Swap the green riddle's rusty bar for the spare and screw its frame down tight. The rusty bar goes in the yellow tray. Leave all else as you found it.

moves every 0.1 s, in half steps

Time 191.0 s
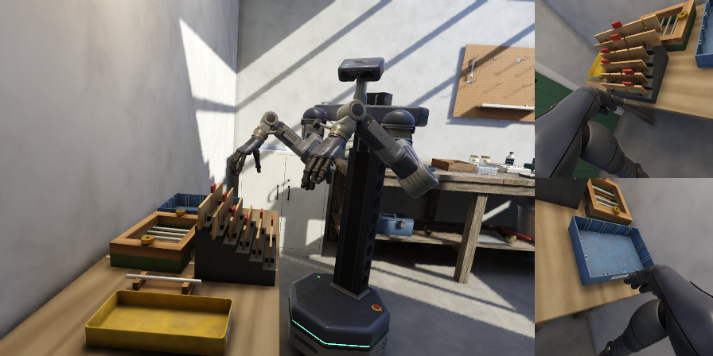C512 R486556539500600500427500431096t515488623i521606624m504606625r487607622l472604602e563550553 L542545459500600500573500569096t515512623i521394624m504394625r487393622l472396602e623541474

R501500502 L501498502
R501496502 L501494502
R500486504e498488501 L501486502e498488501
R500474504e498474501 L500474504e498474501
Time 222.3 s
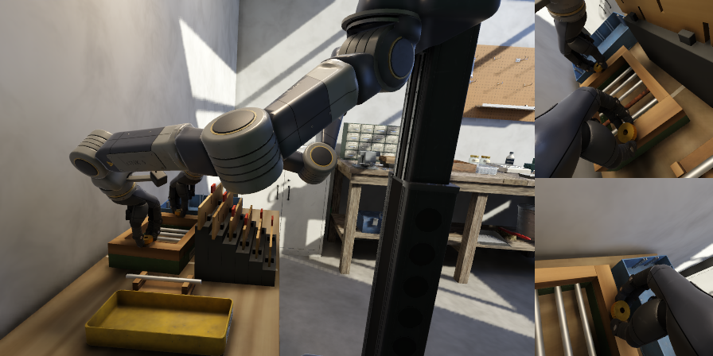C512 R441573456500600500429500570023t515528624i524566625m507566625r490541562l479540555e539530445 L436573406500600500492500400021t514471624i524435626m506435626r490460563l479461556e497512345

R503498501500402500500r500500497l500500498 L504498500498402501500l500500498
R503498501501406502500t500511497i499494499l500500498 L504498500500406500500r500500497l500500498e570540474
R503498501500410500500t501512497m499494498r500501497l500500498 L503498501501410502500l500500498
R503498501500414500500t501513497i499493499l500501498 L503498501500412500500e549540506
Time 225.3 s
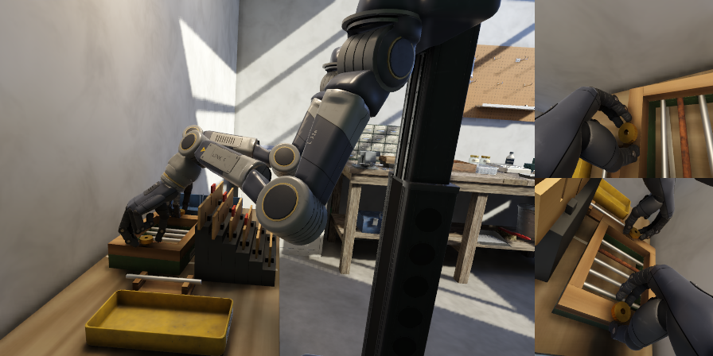C512 R441573456500600500464500407031t516524624i524570625m505570625r490541559l478540552e520533465 L437572406500600500595500532035t516478624i524428626m506429626r490458560l478460554e516536359

R501498502500604500500t499499500r500499505l501499506 L503500501500604500500r499500504l500500502
R503498501500600500500r500499505 L501500497500600500500t500499500r500500502l500500502e508462428
R503498501500596500500r500500502l501499504e568516479 L499498498500596500500r500500502
R502500499500594500500r500500502 L502498499500594500500
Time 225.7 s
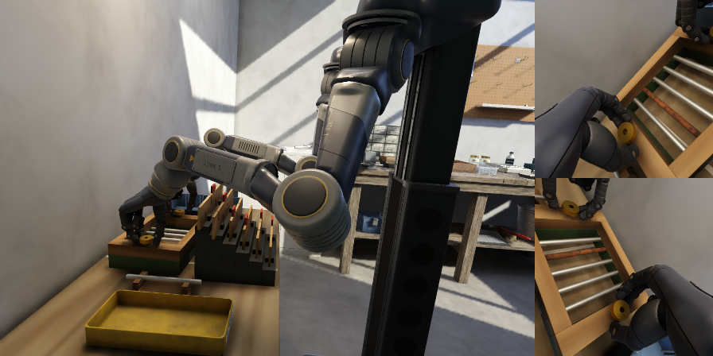C512 R441573456500600500409500458032t515523624i524570625m506570625r490540565l479539559e537539460 L437573406500600499591500458033t515477624i524429626m506429626r490459564l478460558e519529343

R501500497500590500500 L501500497502590499500r500501502l500500501
R502500499500588500500 L499498498502586499500l500500501
R502500499500588500500e508476452 L498496501502588499500
R502498499500588500500 L498496501500590500500l501500501
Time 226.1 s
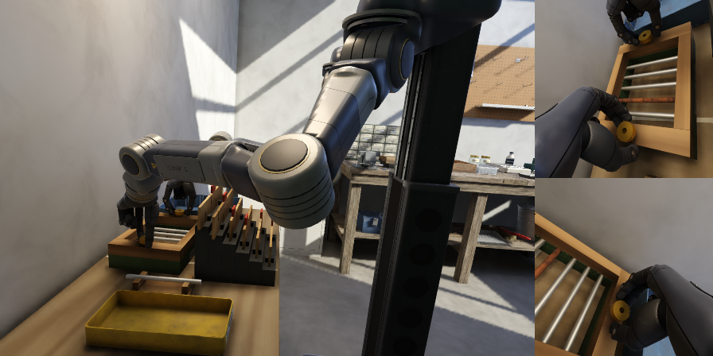C512 R441573456500600499401500516032t515523624i524570625m506570625r490540566l479539560e544537453 L437573405500600499552499415033t515477624i524429626m506429626r490460566l478460559e510517338

R502500499502594499500 L499496503500594500500
R502500499501600497500 L500496504500600500500l501501501
R500498500500598500500 L500496504503598501500
R501496502500588500500 L502498504503588501500
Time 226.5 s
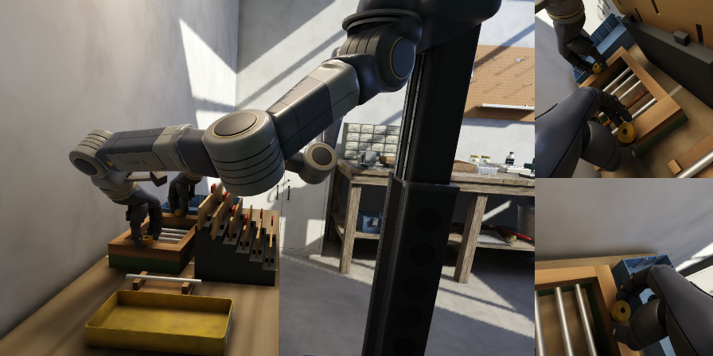C512 R441573455500600499436500577032t515523624i524570625m506570625r490540566l479539560e536527443 L436573405500600499482499402033t515477624i524429626m506429626r490460566l479461560e494511349

R501496502502560499500 L502498504500558500500
L503496501498524501500
R505498502500504500500
R504496500
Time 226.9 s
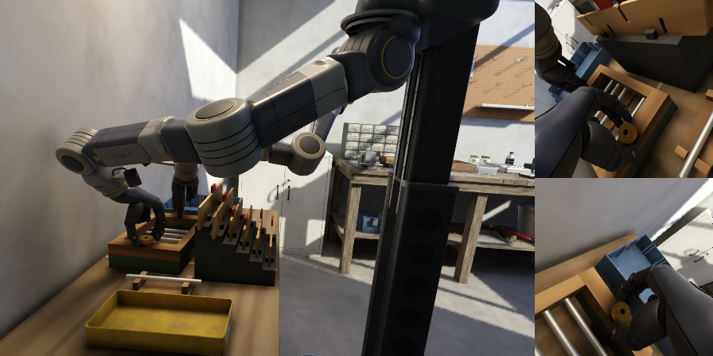C512 R441573456500600501467499594032t515523624i524570625m506570625r490540566l479539560e529523441 L436572405500600500449500414033t515477624i524429626m506429626r490460566l479461560e488508355

hold
L501500502500500500500
Rt500504500i500495500m500496500 Lt500495500i499507500m500506500
Rt500509500 L502500504
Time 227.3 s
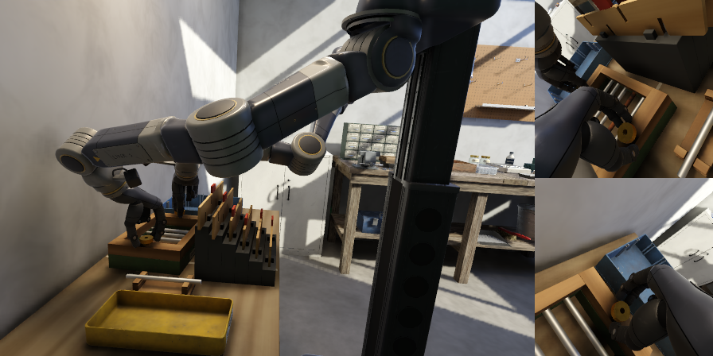C512 R441573455500600500467500594030t515524624i524569625m506570625r490540566l479539560e529522441 L436572405500600500449500414031t515476624i524430626m506431626r490460566l479461560e488508355

Rt500503500i500495500m500496500 L502498504500498500500t500495500i500507500m500506500
Rt500498500i500495500m500495500 Lt500495500i500502499m500500499
R502500504498498501500t500501500i499499500m500499500 Lt500496499i500505499m500503499r500500499l500500499
Rt500507499i499497499m500497499r500500498l500501499 L503500501498498501500t501490497i499507498m500506498r500500497l500500498
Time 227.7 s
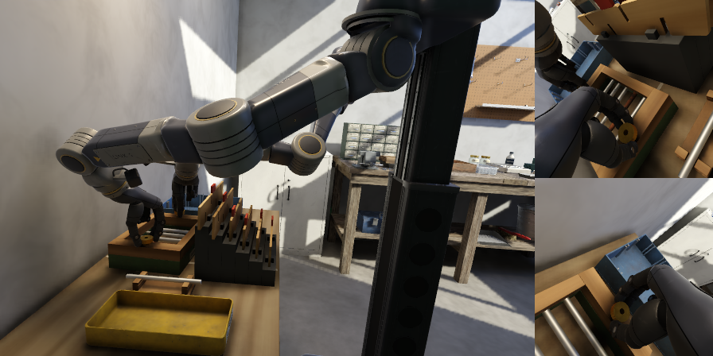C512 R441572456500600500466500594025t515526624i524565626m506566626r490540566l479539560e529523441 L436572406500600500449500414024t515472625i524434626m506433626r490460566l479461560e488508355

R503500501500488500500t501514497i499496498m500496498r500500497l501500497 L503498501498488501500t501486496i498510497m500509497l501500497e504498489
R503500501500458500500t501515496i499494498m500494497l501500497e533522504 L502498499500458500500m500507497r500500497
R503500501500428500500i499493498r500500497l501500497 L502498499500426500500r500500497l501500497
R505500502500408500500r500500497l501500497 L504498498500408500500r500500497e572536437
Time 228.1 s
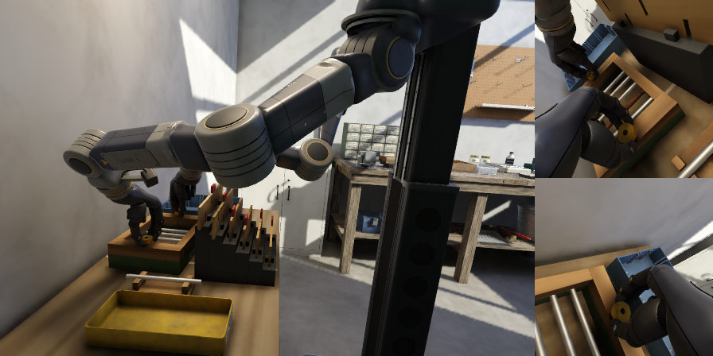C512 R441573455500600500440500580022t515528624i524565625m507566625r490540563l479539557e536528443 L436573406500600500477500403022t514471624i524435626m506435625r490460562l480461556e495511348

R504498503500400500500m499494498 L502500499500400500500r500500497l500500498
R504498503500402500500r500500497l500500498 L503500501498400501500t503488497r500500497l500500498
R502500504501406502500 L503498501498404501500e571546482
R502500504500408500500t499513497r500501497l500501498 L503498501501408502500r500499498l500499498
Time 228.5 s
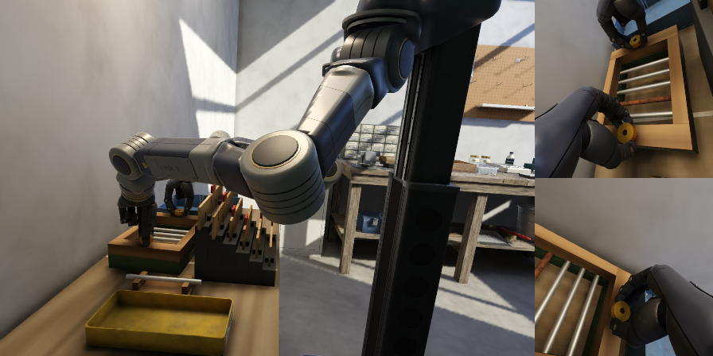C512 R441573456500600500402500519022t516528624i524565625m506565625r490540560l479539554e543537452 L437573406501600499549499413022t514471624i524435626m506434625r491461559l479461554e510519339

R502498504500412500500 L503498501501412502500
R502498504498412501500 L503498501500412500500t504487497r499499498
R502500504498408501500r500501498l500501499e447496523 L501498502498408501500
R502500504498404501500 L501498502498404501500r499499499l500499499
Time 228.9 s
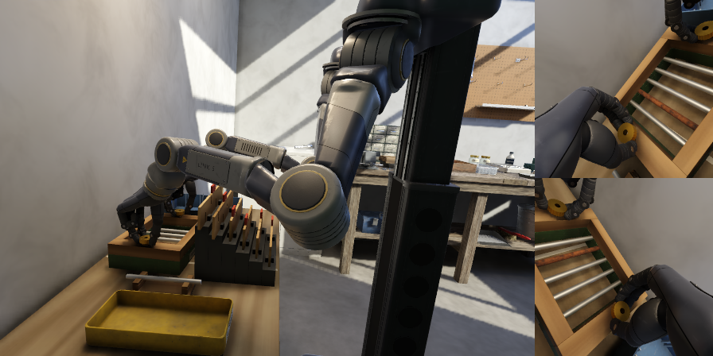C512 R441573456500600501412500452022t516528624i524565625m506565625r490541558l479540552e537539459 L436573406501600500593499463022t515471624i524435626m506435625r490460557l479460552e519530344

R502500504499400498500 L503498501500400500500
R499500503499396498500 L501498502498396501500
R499498503497396499500r500501499l500501499e403452528 L501498502498394501500t502487496r500498499l500499499e451506570
R501498502498396501500 L503498501498396501500
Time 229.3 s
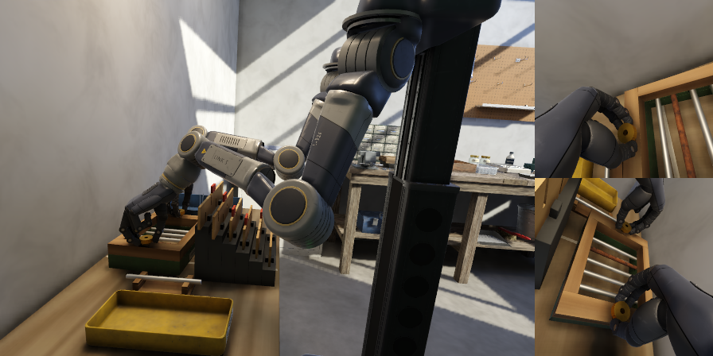C512 R441573456500600500470500405022t515528624i524565625m506565625r490542556l478541551e518532465 L436572406500600501592500539022t515472624i524435626m506435625r490458556l478459551e515536360

R501498502500396500500 L501498502498396501500
R501498502499400498500 L501498502500400500500e432476572
R501498502499408498500t498514496m500495499r499501500 L503498501500408500500
R502498504502430499500 L503498501500432500500
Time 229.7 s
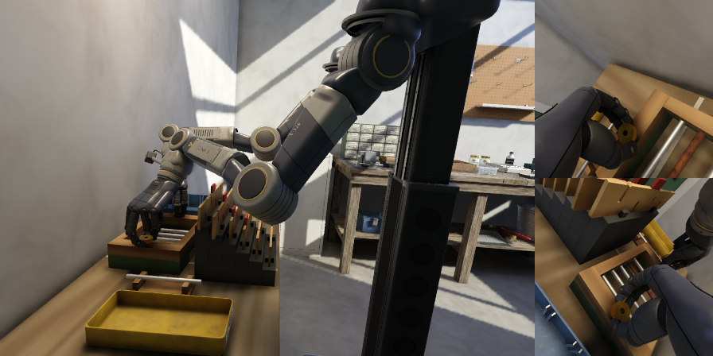C512 R440573456499600499535500406022t516528624i524565625m506565625r490542556l478542551e501518473 L436572406500600500548500588022t515472624i524436625m506435625r490457556l478458551e502532375

R504498503502464499500 L504498503500468500500
L503498501500492500500
L503498501
hold
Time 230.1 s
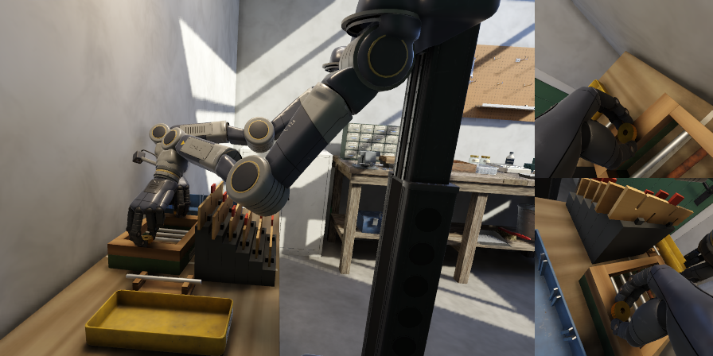C512 R440572456499600500556500417021t514529624i524565625m506566625r490543556l478542551e497514475 L436572406500600500527500596022t515471624i524435625m506435625r490457556l478458551e500531379

hold
hold
Rt500509498i499496499m500496499 Lt502491498i499506499m500504499
R504498503500506500500t500502500i500499500m500499500 L503498501500506500500t501498500i500501500m500501500
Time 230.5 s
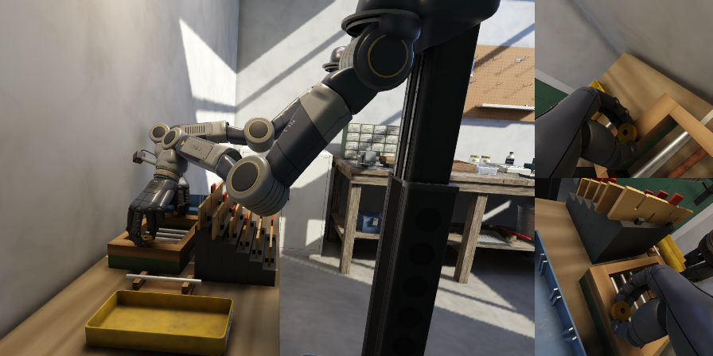C512 R440572456500600500556500417022t514529624i524565625m506566625r490543556l478542551e497514475 L436572406500600500527500596022t515471624i524435626m506435625r490457556l478458551e500531379

R504498500500536500500t500499500i500501500m500501500 L503498501500536500500t500501500i500499500m500499500
R504500500500568500500t500498500i500502500m500502500 L503498501500568500500t500502500i500498500m500498500e533516449
R504500500500590500500t501496500i500503500m500503500e567562464 L502498499500590500500t500503500i500497500m500497500
R504498500500600500500i500504500m500504500 L502500499500600500500t500504500i500497500m500497500
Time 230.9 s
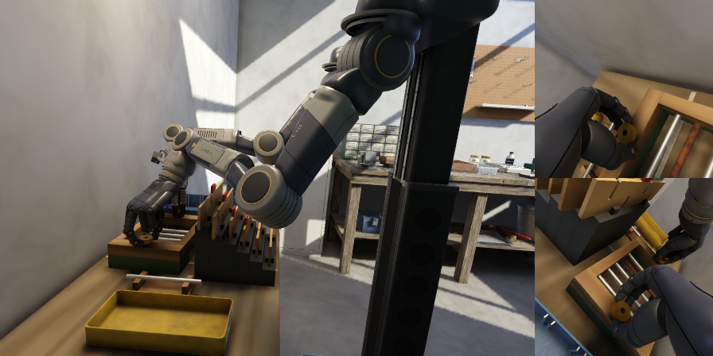C512 R440572456500600500514500401027t514526624i524567625m506568626r490543556l478542551e508525470 L436572406500600500567500575027t515474624i524432626m506432626r490457556l478458551e507534369

R505498502500602500500i500502500m500502500 L504500498500602500500t500503500i500496500r500500501l500500501e563516433
R504498503500602500500t500498500i500501500r500498503l500498504 L504498500500602500500i500498500r500500503l500501504
R501500502500604500500i500501500r501497504l500499503e586538471 L503498501500604500500m500499500r500501503l501503504e544492435
R501500502500604500500r500498507l501498505 L500498500500604500500r500502506l500501504
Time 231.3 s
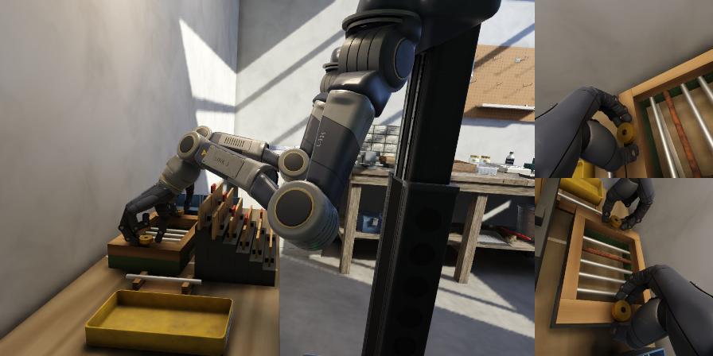C512 R441573456500600500440500420032t514523624i524570625m506570626r490541559l478540553e527536462 L437572406500600499600500505032t515477624i524429626m506430626r490458559l478460554e520536354

R502498499500602500500t501500500 L499500498502602499500r500501504l500500502e501458427
R502498499500598500500t501500500r500499503l500500502 L501500497502598499500r500500504l501500502
R502498499500594500500r500500502l500500502e548500471 L501498497502594499500i500500499r500500502l501500502
R502498499500592500500r500500502l501499502 L499498498502592499500r500500502
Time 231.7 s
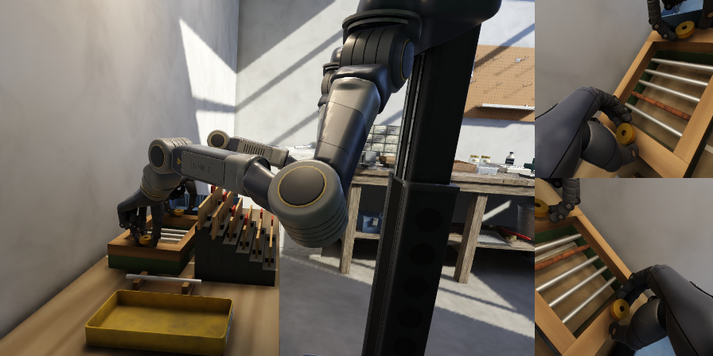C512 R441572456500600500401500483033t515523624i524571625m506570626r490540564l478540557e541539457 L437573406500600499576499436033t515477624i524429626m506429626r490459564l479460557e517525340

R502500499500592500500r500500502l501499503 L499498498502592499500r500500502l500500502
R502500499500594500500 L497496499502592499500
R502500499499596498500 L498496501501596502500r500501501
R502500499499600498500 L499496503501600502500r500501501
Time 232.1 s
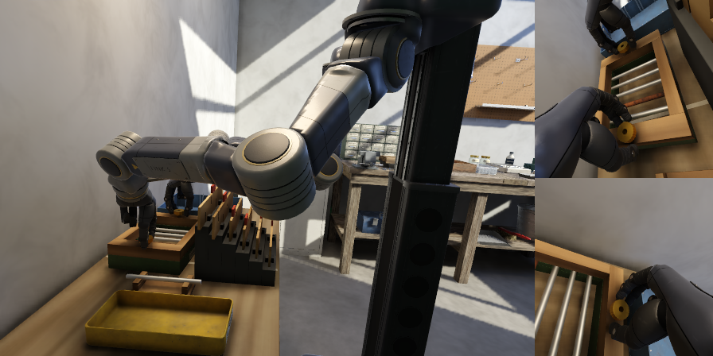C512 R441573456500600499414500551033t515523624i524571625m506570626r490540566l479539559e542533448 L436573405500600499516499401033t515477624i524429625m506429626r490459565l478460559e504516342

R500498500502600499500 L500496504502600499500l501501501
R500496500502592499500 L500496504500592500500e419454567
R501496502502570499500 L502496504501570502500
R503496501500534500500 L504496503500534500500
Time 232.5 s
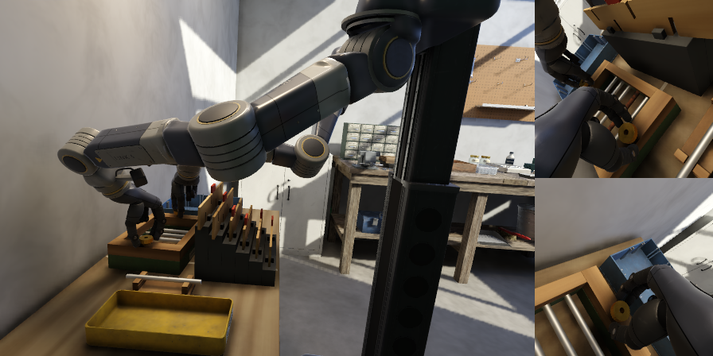C512 R441573456500600500464500593033t515523624i524571625m506570626r490540566l479539559e530523441 L436572406500600500452500412033t515477624i524429625m506429626r490460566l479461560e489508354

L505498502500508500500
hold
R503498501
hold
